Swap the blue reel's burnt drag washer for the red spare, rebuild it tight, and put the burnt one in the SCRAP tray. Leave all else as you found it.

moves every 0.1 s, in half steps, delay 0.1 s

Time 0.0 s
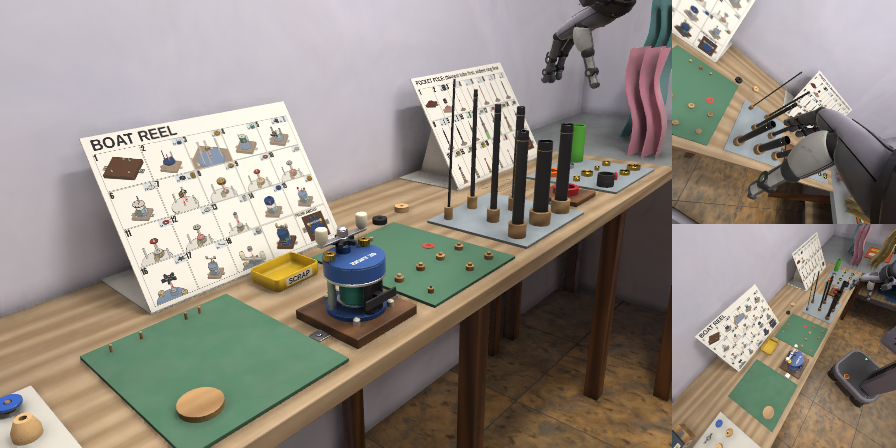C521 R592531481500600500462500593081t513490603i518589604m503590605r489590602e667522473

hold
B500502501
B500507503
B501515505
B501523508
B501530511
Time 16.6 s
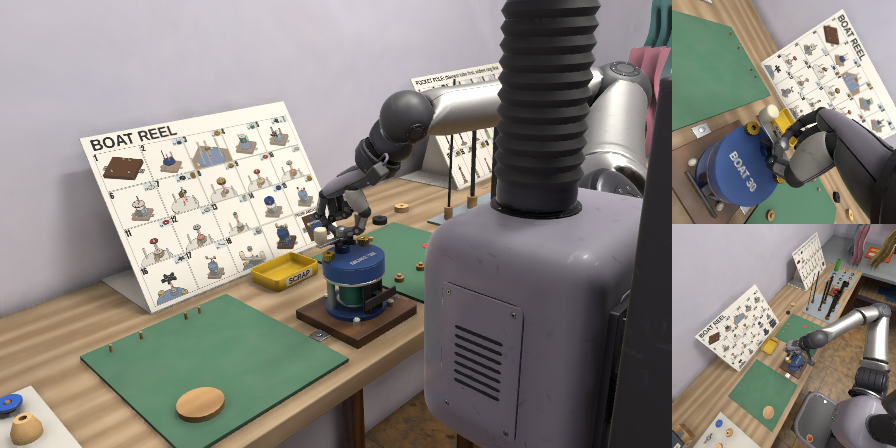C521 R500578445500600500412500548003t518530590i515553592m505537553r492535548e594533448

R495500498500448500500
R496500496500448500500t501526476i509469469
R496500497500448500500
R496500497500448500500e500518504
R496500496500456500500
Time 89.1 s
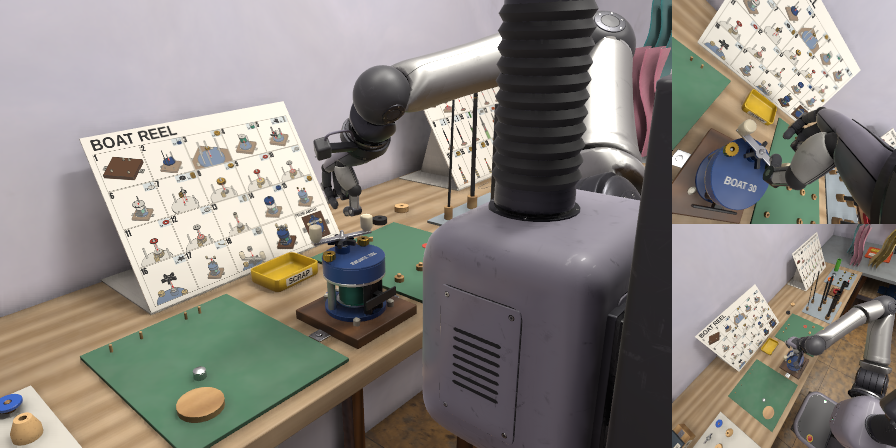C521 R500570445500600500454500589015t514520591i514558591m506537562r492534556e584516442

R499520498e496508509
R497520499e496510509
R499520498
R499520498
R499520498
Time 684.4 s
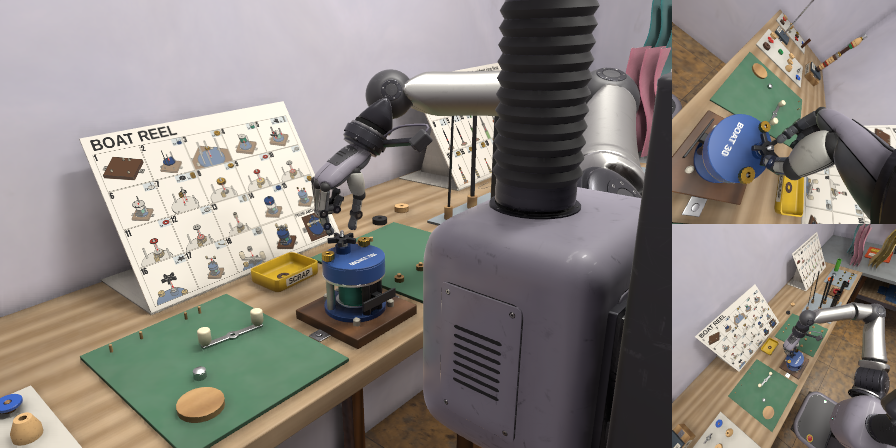C521 R499574445501600500414501449013t513521604i513557606m506536562r491534555e592535450

R495498494498384501500e412492524
R495500494498384501500e406496523
R496500493498386501500
R497500495501386502500
R498498492500386500500
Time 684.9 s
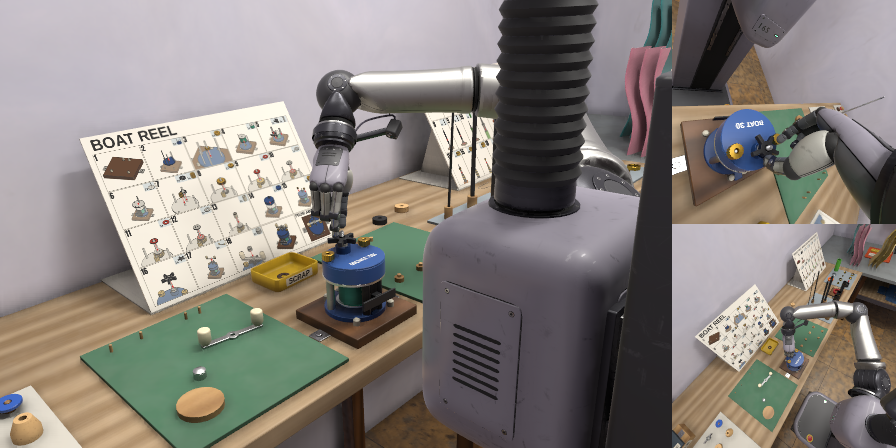C521 R498574445500600500484500401013t513521604i513557606m506536562r491534555e573533455

R498498492500386500500
R501498493500386500500
R502500495500392500500e435484486
R502508495500424500500
R500514496
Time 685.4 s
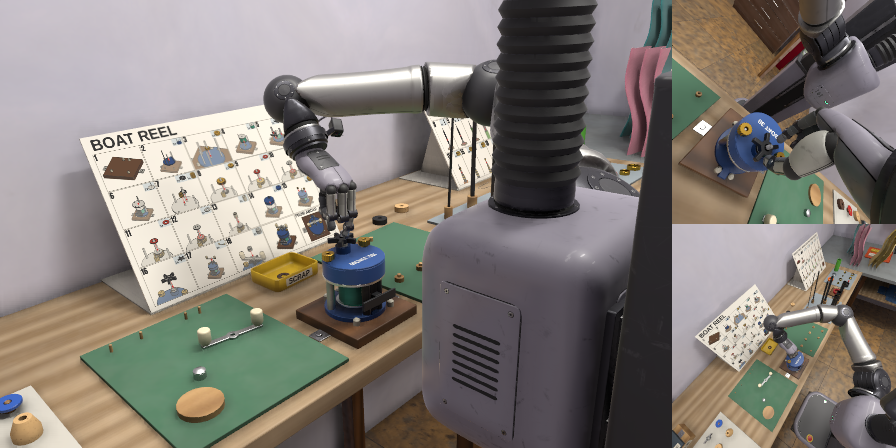C521 R498574444500600499563500423013t513521604i513557606m506536562r491534555e555531454

R501520497
R500518500502504499500
R498512501502540499500
R498504501502578499500
R498500501501606502500
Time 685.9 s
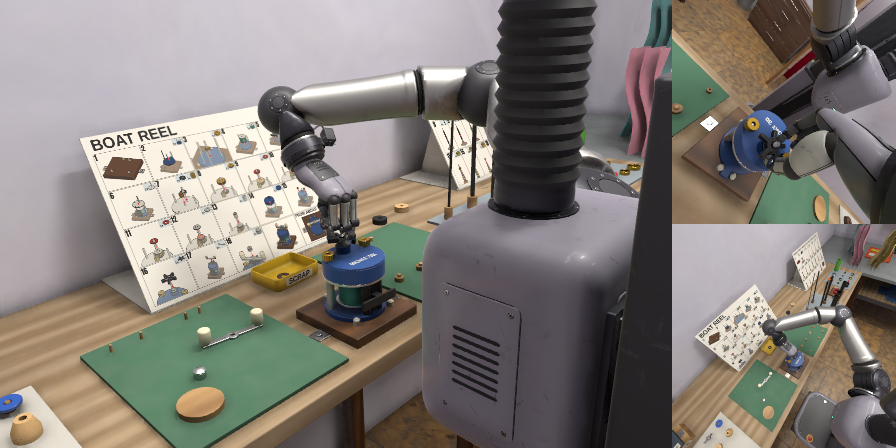C521 R498578444500600500561500421013t513521604i513557606m506536562r491534555e553531454

R499498503500616500500
R499498503500618500500i500500499
R499498503500620500500
R501498502500620500500t501501500
R504498503498620501500e603516486
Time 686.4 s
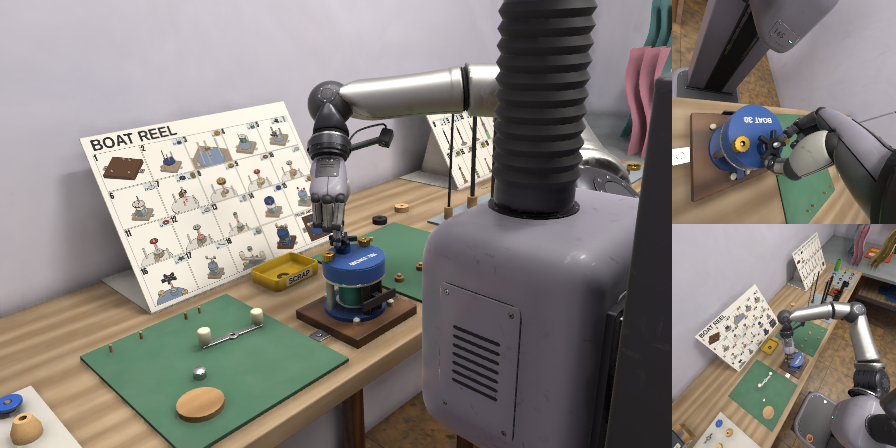C521 R498578445501600501479501402014t512521604i513557605m506536562r491534555e569531454

R503498501499618503500
R504498500501618502500t502501501
R504498498501618502500i500500501
R504498498501620502500t503501501
R503498496499618503500t503501500e554500473
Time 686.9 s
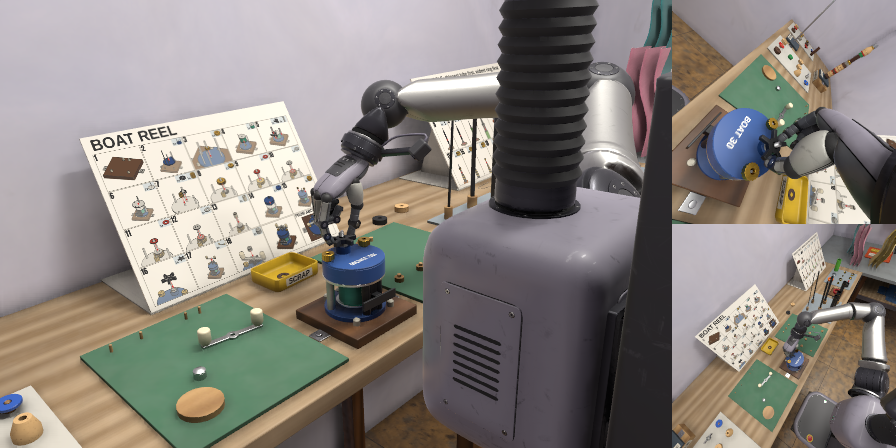C521 R499578446501600501411501455013t511522605i513558605m506536562r491534555e590533450

R504498494501618502500i500499500e532496479
R504498494501618502500e514502493
R502498495501620502500t503500500e490486498
R502498495501620502500
R502498495503620501500
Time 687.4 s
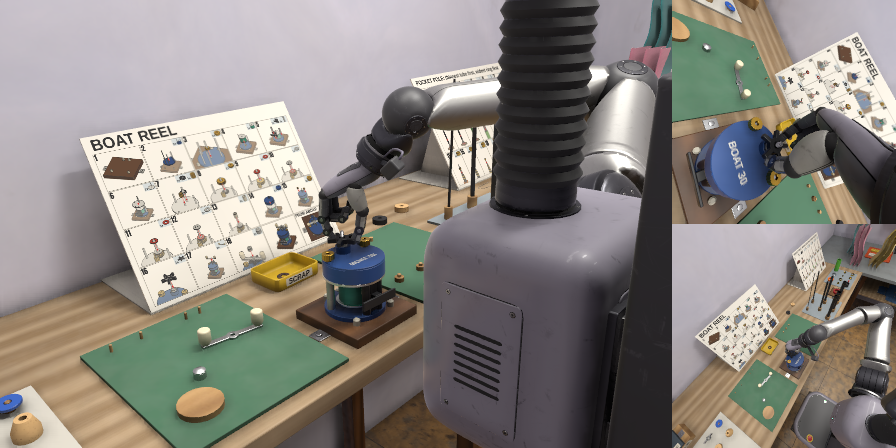C521 R500578445501600499409501542012t512522605i513557606m506536562r491534555e596533446

R500496496503620501500e417408486
R500498496504620500500t504499500
R500498496502620499500
R499498494504610498500t503499499e390430473
R497498495504564498500t502500499
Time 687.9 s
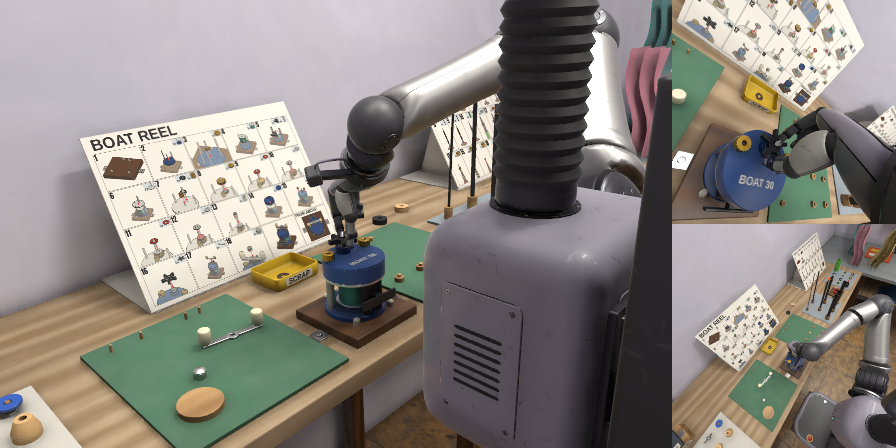C521 R501578444500600499476501597013t514521605i513557606m506536562r491534555e579515443

R498498496504514500500
R500498500502488499500t501500500
hold
hold
Rt499500501
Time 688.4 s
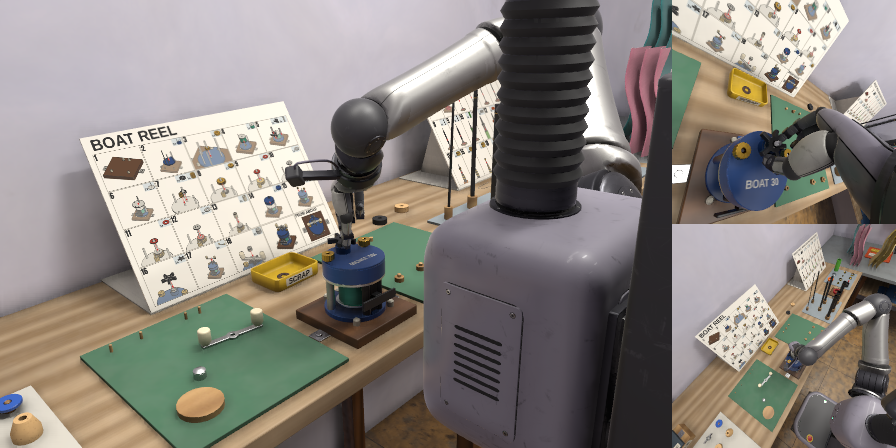C521 R501578444500600500488500599013t515521604i513557606m506536562r491534555e573511441

Rt498500501
R499498498
R499494498t499501500
R498488496
R498482496
R499478498
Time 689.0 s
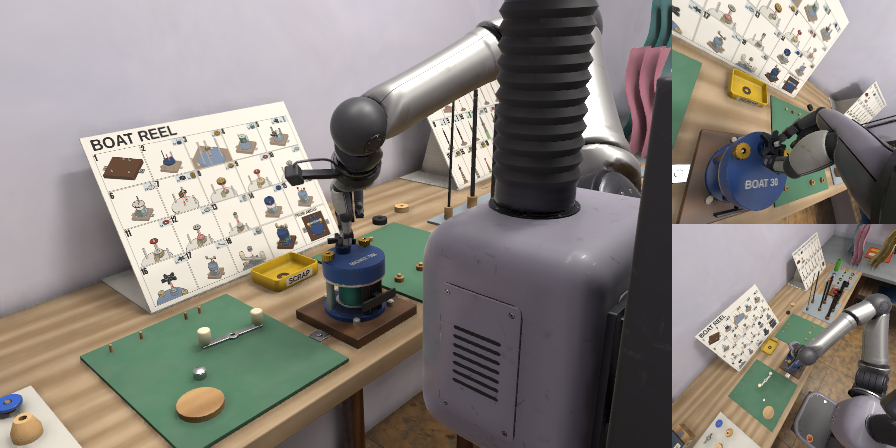C521 R501577444500600500488500599013t513521605i513557606m506536562r491534555e573511441

R498480501500480500500
R498488501498442501500
R499494503498410501500e590568527
R499498503501392502500
R497500504501388502500
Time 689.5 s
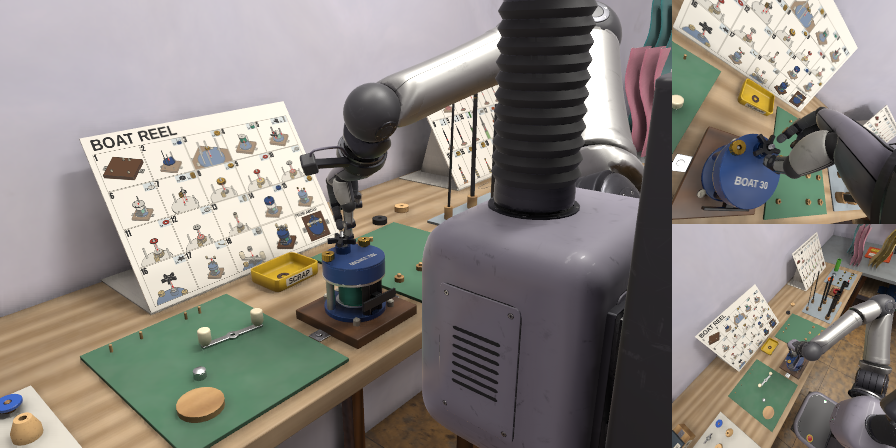C521 R500574444500600499462501592013t513522605i513557606m506536562r491534555e582515443

R495500503501386502500
R494498501501386502500
R495498503501386502500
R494498501501386502500
R494498501501384502500e493532517
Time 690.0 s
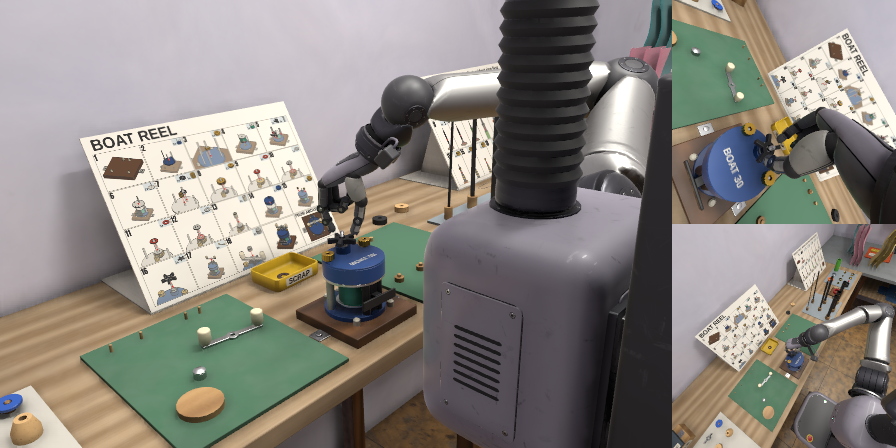C521 R500574445501600499405501532013t513522605i513557606m506536562r491534555e596533446

R494498501501384502500
R494500501501384502500
R494500496501386502500
R493498495501386502500
R495498494501384502500
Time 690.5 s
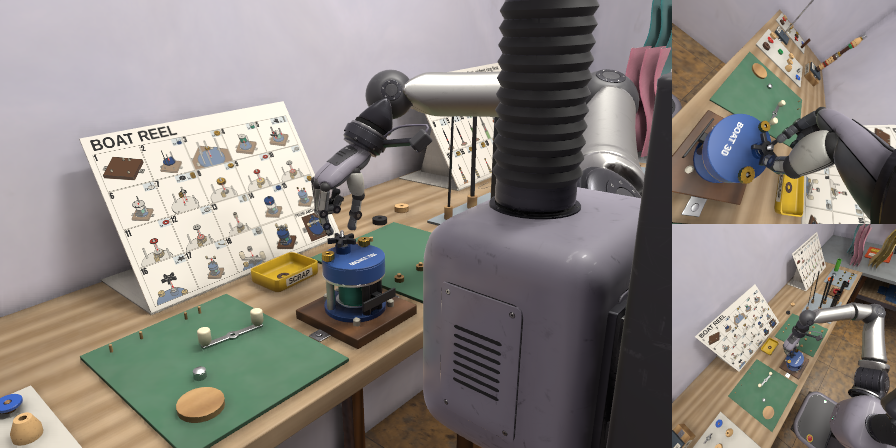C521 R499574445501600500414501449013t513522605i513557606m506536562r491534555e590535451

R495498494499384503500
R496500493498384501500e406494518
R496498493500386500500e403494513
R497500495500386500500e405498507
R499498494500386500500
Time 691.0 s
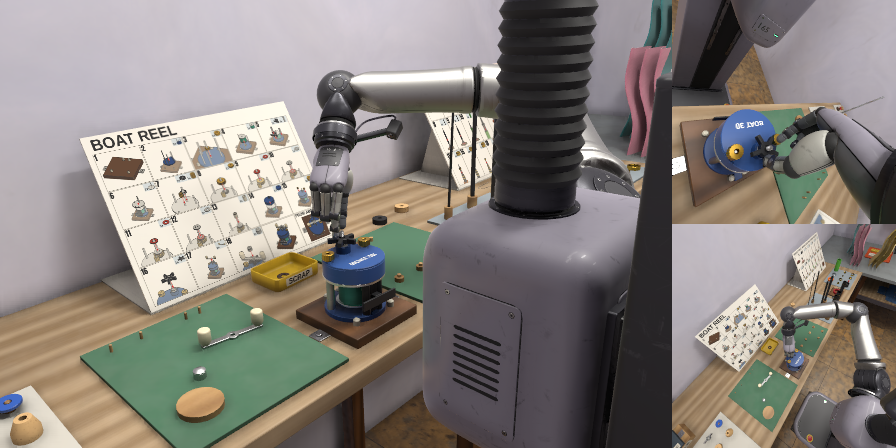C521 R498574444500600500484500401013t513522605i513557606m506536562r491534555e571533455

R499500494500386500500
R501498493500386500500
R501504493500406500500
R502512495500444500500
R501518497
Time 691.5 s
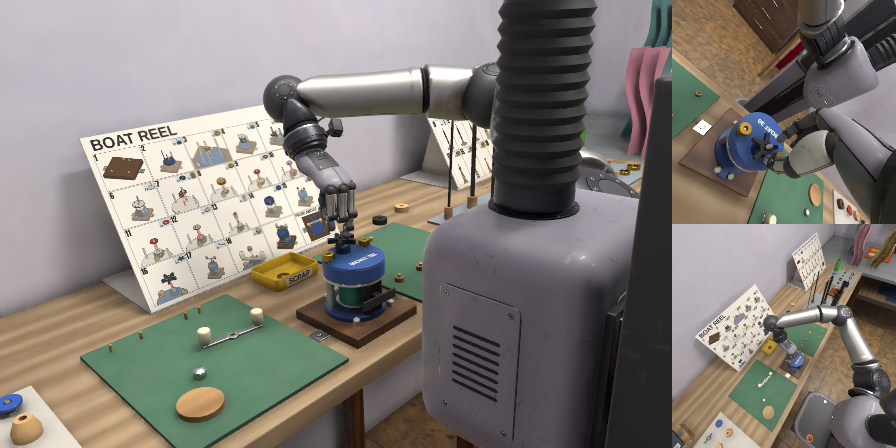C521 R498574443500600499563500422013t513522605i513557606m506536562r491534555e554532454

R499518498
R499514498502520499500
R497508499502560499500
R499502503500594500500
R500498504500612500500
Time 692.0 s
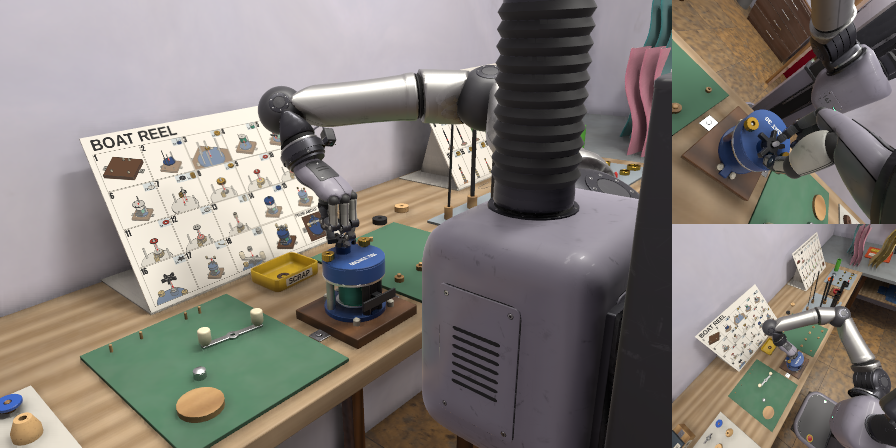C521 R498578443500600500561500421013t513522605i513557606m506536562r491534555e554533454

R500498504500618500500
R499498503500618500500
R501498502500620500500
R503498501500620500500
R503498501498620501500i499499499
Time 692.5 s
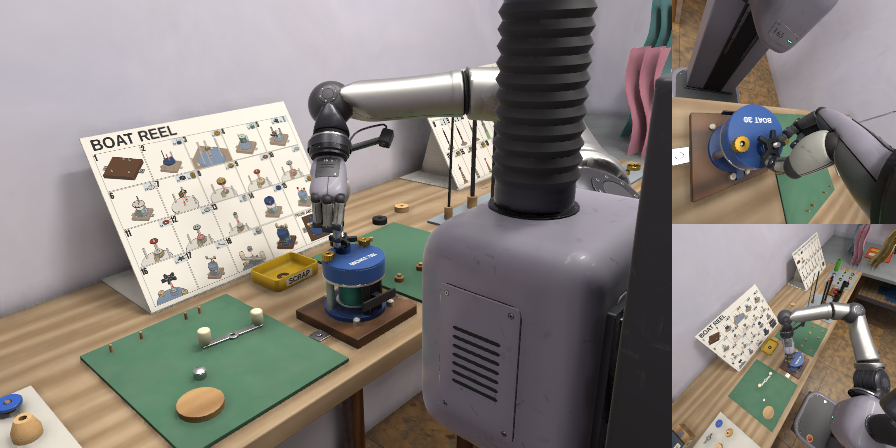C521 R498578445500600501479501402013t511522605i513558606m506536562r491534555e572533455

R503498501499618503500t502499499e597518478
R504498500501618502500t503499499
R504498498501618502500
R505498497501618502500i500499500
R504498496499618503500e544500476
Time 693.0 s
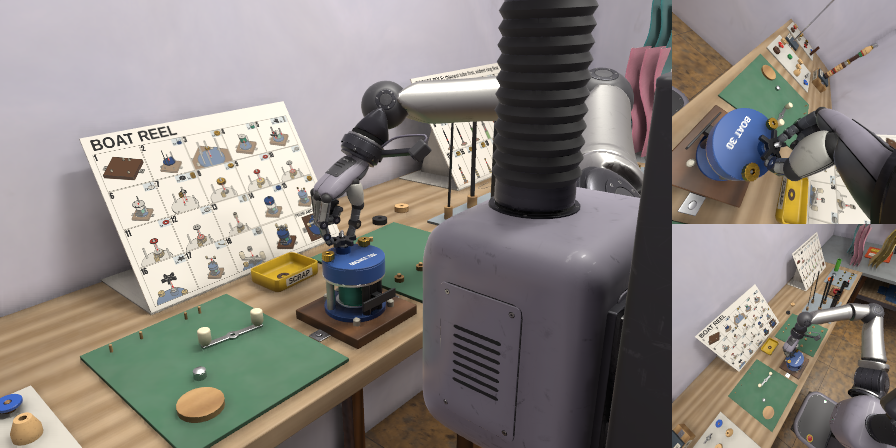C521 R499578446501600500410501456013t512521604i512557605m506536562r491534555e592535450

R504496494501618502500t503500501
R502496495501618502500e501472488
R502496495503620501500
R502498495501620502500i500501500
R502498495503620501500t503500500e428412487
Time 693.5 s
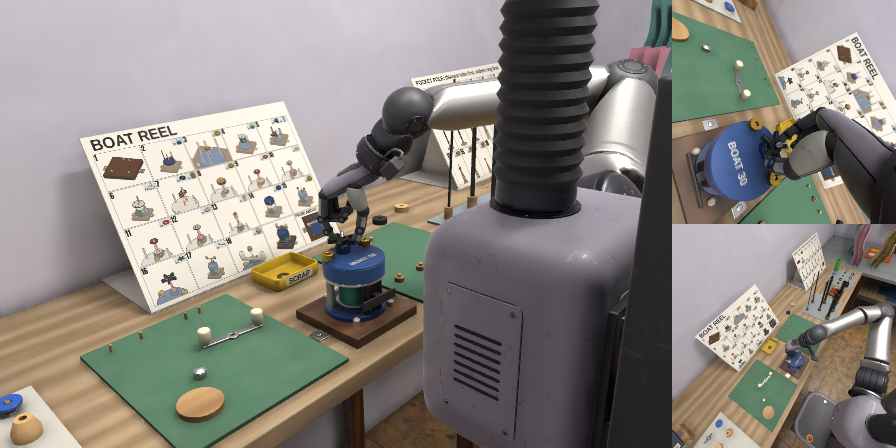C521 R500578445501600499409501542013t512521604i512557605m506536562r491534555e596531446

R502498495502620499500
R500498496502620499500
R497498495502620499500
R497498495504590498500i500499500e409446474
R498498496504536498500
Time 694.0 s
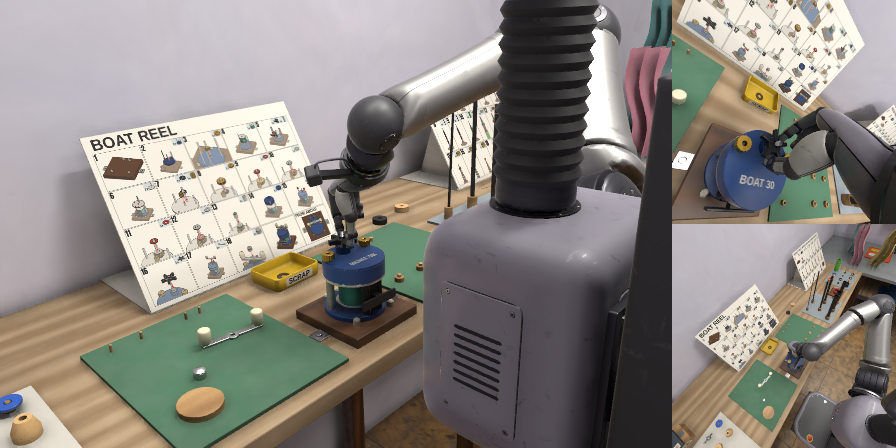C521 R501578444500600498476502597014t513521604i512558605m506536562r491534555e577512441

R499498498502496499500
Rt502501500
hold
R499498498502498499500
Rt500501500
